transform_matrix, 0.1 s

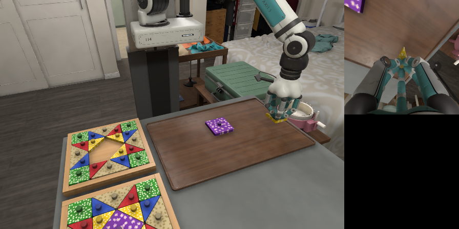R 604 340 80, 0 0 -100, 33 94 0, 9, tips 0 -12 147, 12 -4 147, 7 10 147, -8 11 147, -12 -4 147. Base. Camera 1124 -172 537, -80 18 -58, 25 97 -4
matrix: -0.943 0.334 0.000 0.604 0.334 0.943 0.000 0.340 0.000 0.000 -1.000 0.080; gripper: 0.009; thumb: 0.000 -0.012 0.147; index: 0.012 -0.004 0.147; middle: 0.007 0.010 0.147; ring: -0.008 0.011 0.147; little: -0.012 -0.004 0.147
base: 0.000 0.000 0.000

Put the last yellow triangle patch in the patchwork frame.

matrix: -0.942 0.335 -0.003 0.604 0.335 0.942 -0.001 0.293 0.002 -0.002 -1.000 0.090; gripper: 0.000; thumb: 0.000 -0.007 0.144; index: 0.004 -0.001 0.142; middle: 0.002 0.003 0.142; ring: -0.003 0.004 0.143; little: -0.004 -0.001 0.142
